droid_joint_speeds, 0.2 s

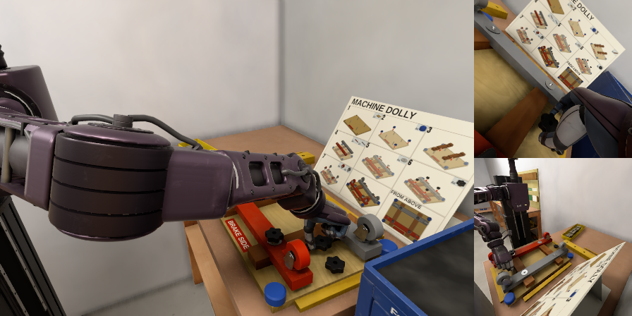R joints 93 58 -115 89 63 -37 47, 576 -292 55, 0 0 -100, 100 5 0, 19, tips 13 16 104, 13 59 105, 5 36 58, -8 34 52, -17 33 47. Torso joints 647. Base. Camera 288 -640 435, 30 86 -41, 93 -36 -7

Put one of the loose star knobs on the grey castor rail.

[0.31, 0.10, 0.09, 0.06, 0.77, -0.13, -1.03, 0.94, 0.000, 0.000, 0.000, 0.000, 0.000, 0.000, 0.000, 0.000, -0.008, 0.000, 0.000, -0.005, -0.002, -0.004, -0.006, -0.002, 0.000, 0.000, 0.00]
